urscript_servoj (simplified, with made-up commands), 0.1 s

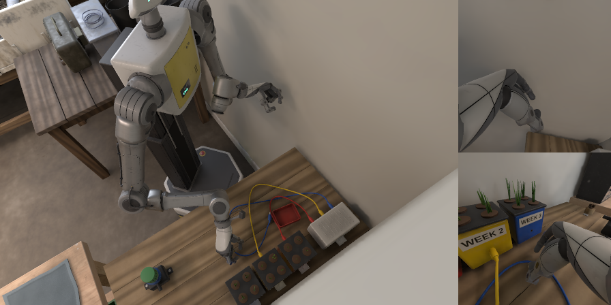R joints -11 33 -19 109 -20 -83 133, 461 -489 875, 50 -5 -86, -10 -100 0, 12, tips 16 31 122, 18 71 123, 7 47 80, -11 43 71. L joints 12 1 -59 129 -58 -111 118, 464 56 1145, 77 -28 -57, -34 -94 0, 13, tips 16 -30 122, 18 -71 123, 7 -47 80, -11 -43 71. Torso joints 882. Base. Camera 580 -657 2023, -23 45 -86, 94 32 -9
right: servoj([-0.1900, 0.5733, -0.3250, 1.8972, -0.3461, -1.4528, 2.3144])
right: rq_move(226)
right: set_thumb([0.016, 0.031, 0.122])
right: set_index([0.018, 0.071, 0.123])
right: set_middle([0.007, 0.047, 0.080])
right: set_ring([-0.011, 0.043, 0.071])
left: servoj([0.2097, 0.0123, -1.0252, 2.2600, -1.0103, -1.9432, 2.0579])
left: rq_move(223)
left: set_thumb([0.016, -0.030, 0.122])
left: set_index([0.018, -0.071, 0.123])
left: set_middle([0.007, -0.047, 0.080])
left: set_ring([-0.011, -0.043, 0.071])
set_torso([0.882])
set_base([0.000, 0.000, 0.0000])

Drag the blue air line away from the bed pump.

right: servoj([-0.1680, 0.5752, -0.3333, 1.8471, -0.3341, -1.4109, 2.3052])
right: rq_move(230)
right: set_thumb([0.016, 0.032, 0.122])
right: set_index([0.018, 0.068, 0.123])
right: set_middle([0.007, 0.048, 0.081])
left: rq_move(224)
set_base([0.000, 0.000, -0.0002])
